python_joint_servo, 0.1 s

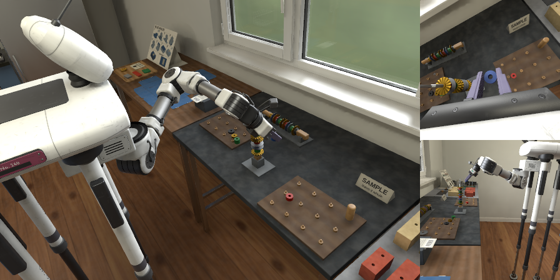R joints -45 108 74 128 105 86 -78, 707 -149 271, 64 -3 -77, -12 -99 -6, 27. Torso joints 690. Base. Camera 167 -838 902, 31 75 -58, 88 -47 -13
arm.servo_j([-0.783, 1.887, 1.289, 2.226, 1.840, 1.501, -1.366])
arm.gripper.move(0.027)
torso.move(0.690)
base.move(0.000, 0.000, 0.000)

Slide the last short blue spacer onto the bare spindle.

arm.servo_j([-0.923, 1.883, 1.198, 2.243, 1.807, 1.504, -1.307])
arm.gripper.move(0.021)
